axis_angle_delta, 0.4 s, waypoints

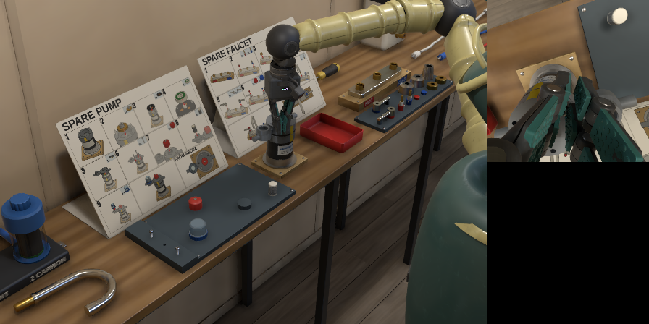R 638 -280 1017, 0 0 -100, 76 65 0, 7. Camera 28 1120 1910, 38 -74 -55, -89 -46 0

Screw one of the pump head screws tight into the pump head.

position: 0.7 0.5 -0.1; rotation: 0.01 -0.01 -1.00 26.4; gripper: 0.0
